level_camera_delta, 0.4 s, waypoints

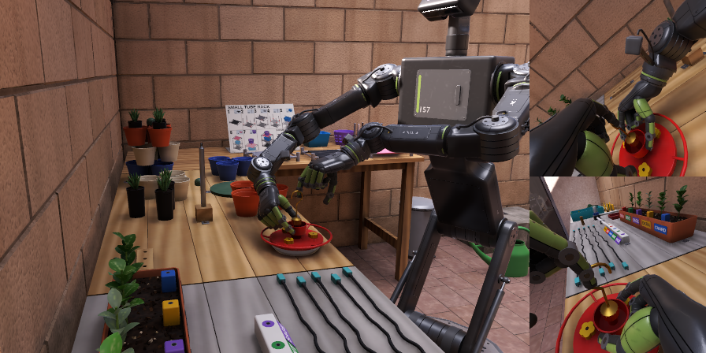R 78 413 1147, 65 70 -31, -40 -3 -91, 29, tips 21 17 124, 19 77 125, 6 45 63, -10 43 56, -22 42 51. L 129 330 1161, -29 95 -7, 93 30 23, 42, tips 15 -7 124, 17 -84 125, 6 -44 74, -10 -40 66, -21 -39 59. Base. Camera 469, 0 23 97, 100 0 0

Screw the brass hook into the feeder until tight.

R500510506502500501484t496537488i502460485m500500500r500500500l500500500 L501503492500498499497t500500500i497505500m500500500r500500500l500500499 B500500500
